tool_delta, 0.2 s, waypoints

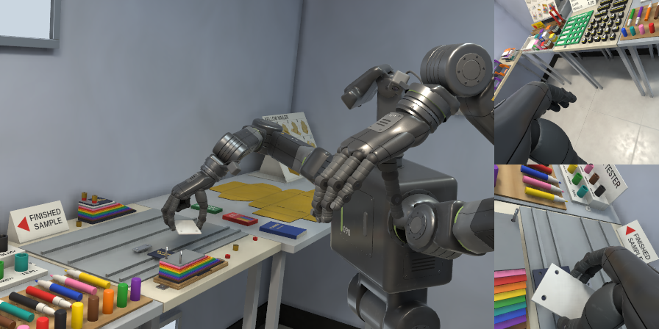R -112 462 1507, -1 100 0, -95 -1 -33, 53, tips 15 12 124, 24 80 126, 6 80 125, -10 41 56, -22 41 51. L 169 201 794, 0 100 0, 95 0 31, 96, tips 15 12 123, 21 -106 124, 4 -106 125, -13 -107 122, -28 -104 102. Base. Camera 556, 2 19 98, 100 -10 0

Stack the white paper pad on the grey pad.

R521503498500500521485t501514498i499493499m501493498r500502499l500500500 L500500501
